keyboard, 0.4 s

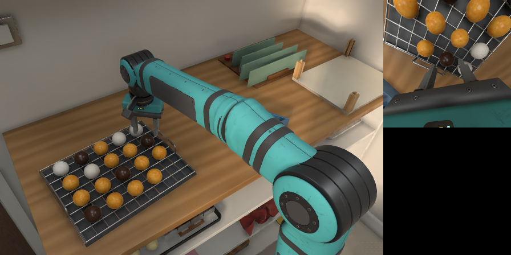R -127 697 720, 0 100 0, -99 0 13, 53. Camera 781, 1 69 73, 100 -2 0

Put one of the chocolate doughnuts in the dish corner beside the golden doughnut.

> d1 f25 w1
